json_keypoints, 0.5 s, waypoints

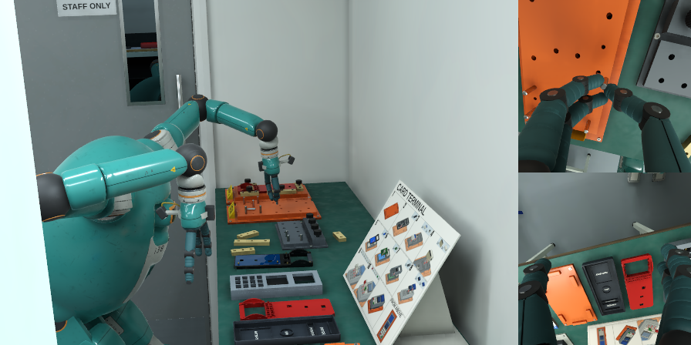R 325 -368 171, 0 1 -100, 0 100 1, 126, tips 0 -75 146, 12 74 147, -12 74 147. L 422 422 86, 8 12 -99, 34 -94 -9, 0, tips 0 8 145, 12 -9 147, -12 -3 144. Base. Camera 640 -1674 720, -12 96 -25, 99 12 -4
{"right": {"points": [325.7, -369.3, 290.8, 325.4, -440.7, 169.8, 325.6, -294.6, 171.9], "thumb": [0.0, -74.9, 145.6], "index": [11.5, 73.6, 146.7], "middle": [-11.5, 73.6, 146.7]}, "left": {"points": [412.6, 407.6, 204.4, 425.2, 413.0, 84.8, 418.4, 431.7, 86.6], "thumb": [0.0, 7.8, 145.0], "index": [11.5, -8.8, 147.3], "middle": [-11.5, -2.7, 144.2]}, "base": [0.0, 0.0, 0.000]}

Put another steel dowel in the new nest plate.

{"right": {"points": [325.8, -367.9, 291.6, 325.7, -440.9, 171.6, 326.0, -294.8, 171.7]}, "left": {"points": [406.7, 421.6, 178.2, 419.4, 428.2, 58.6, 412.1, 446.8, 60.5], "thumb": [0.0, 1.7, 142.5], "index": [11.5, 1.2, 143.3], "middle": [-11.5, -1.8, 144.5]}, "base": [0.0, -0.2, 0.000]}
